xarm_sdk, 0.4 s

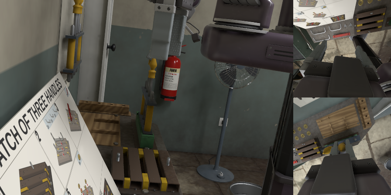R 330 -110 264, 43 9 -90, 21 -98 0, 23. L 164 409 337, 1 0 -100, 0 -100 0, 94. Camera 33 987 386, 25 -94 -23, -95 -29 13
right.set_servo_cartesian([330.3, -109.9, 264.5, -179.9, -26.3, 11.8])
right.set_gripper_position(212)
left.set_servo_cartesian([164.1, 408.7, 336.6, -179.8, -0.5, 0.0])
left.set_gripper_position(850)

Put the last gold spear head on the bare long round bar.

right.set_servo_cartesian([331.9, -109.7, 255.1, -180.0, -25.1, 11.8])
right.set_gripper_position(4)
left.set_servo_cartesian([164.0, 408.8, 336.6, -179.8, -0.5, 0.0])
